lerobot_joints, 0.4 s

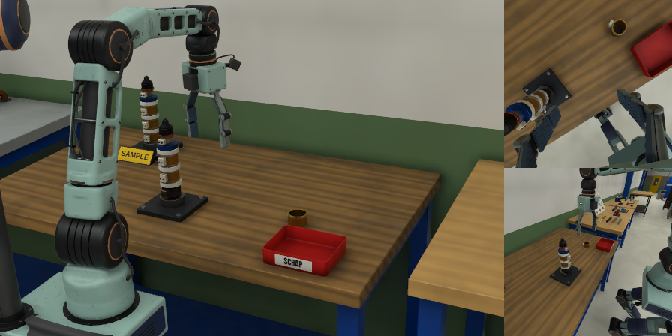R joints -9 12 -10 87 2 81 20, 490 2 243, 0 -1 -100, -36 -93 0, 107. Torso joints 221. Base. Camera -904 -821 818, 82 42 -38, 44 -90 -4
{"j1.pos": -8.6, "j2.pos": 12.1, "j3.pos": -9.8, "j4.pos": 86.5, "j5.pos": 1.7, "j6.pos": 81.3, "j7.pos": 20.0, "grip.pos": 77, "t1.pos": 220.6, "forward.pos": 0.0, "left.pos": 0.0, "turn_left.pos": 0.0}

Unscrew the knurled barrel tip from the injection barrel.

{"j1.pos": -14.0, "j2.pos": 15.8, "j3.pos": -9.5, "j4.pos": 75.7, "j5.pos": 2.4, "j6.pos": 88.5, "j7.pos": 42.8, "grip.pos": 42, "t1.pos": 220.6, "forward.pos": 0.1, "left.pos": -0.2, "turn_left.pos": 0.0}
